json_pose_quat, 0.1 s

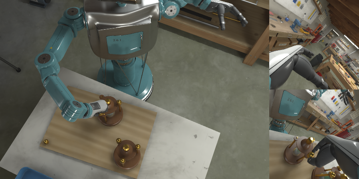R 558 -177 199, 0 0 -100, -32 95 0, 10, tips 15 30 124, 15 65 125, 7 45 65. L 382 423 499, 96 22 -15, 25 -94 23, 96, tips 15 12 123, 21 -106 124, 4 -106 125. Camera 1025 -99 1437, -41 7 -91, 16 99 0
{"right": {"position": [0.558, -0.177, 0.199], "rotation": [0.000, -0.164, 0.986, 0.001], "gripper": 0.010, "thumb": [0.015, 0.030, 0.124], "index": [0.015, 0.065, 0.125], "middle": [0.007, 0.045, 0.065]}, "left": {"position": [0.382, 0.423, 0.499], "rotation": [0.003, 0.739, 0.171, 0.652], "gripper": 0.096, "thumb": [0.015, 0.012, 0.123], "index": [0.021, -0.106, 0.124], "middle": [0.004, -0.106, 0.125]}}

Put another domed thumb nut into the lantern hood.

{"right": {"position": [0.553, -0.165, 0.186], "rotation": [0.000, -0.212, 0.977, 0.001], "gripper": 0.000, "thumb": [0.015, 0.036, 0.123], "index": [0.015, 0.060, 0.124]}}
